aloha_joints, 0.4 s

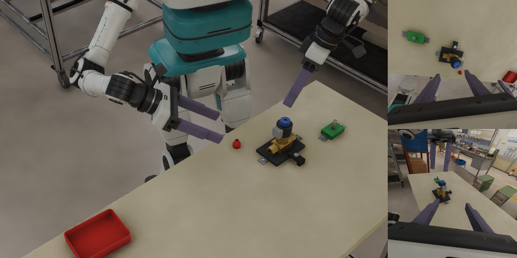R joints 28 39 -6 97 -87 80 -53, 530 -189 153, 32 82 -47, 94 -34 6, 83. L joints 78 19 -56 76 86 -103 -83, 515 43 174, -8 -33 -94, 67 -71 20, 77. Torso joints 362. Base. Camera 1388 -600 1004, -69 28 -67, 38 93 0
[1.356, 0.325, -0.971, 1.334, 1.505, -1.800, -1.454, 0.60, 0.483, 0.686, -0.103, 1.700, -1.513, 1.391, -0.920, 0.65, 0.362, 0.000, 0.000, 0.000]

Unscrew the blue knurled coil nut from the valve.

[1.488, 0.183, -1.165, 1.204, 1.435, -1.824, -2.270, 0.40, 0.781, 0.529, -0.350, 1.461, -1.518, 1.558, -1.008, 0.55, 0.362, 0.000, 0.000, 0.000]
